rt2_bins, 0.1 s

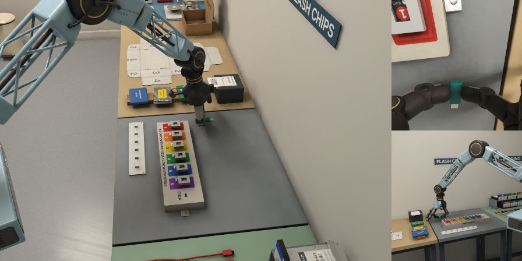R 857 225 36, 18 -3 -98, 50 87 7, 11, tips 0 -20 158, 30 108 170, 0 15 160, -30 108 170. Camera 258 -768 899, 39 68 -62, 87 -49 1

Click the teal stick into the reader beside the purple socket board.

0 128 128 135 128 128 128 255 128 128 128 128 128 128 128 128 128 128 125 130
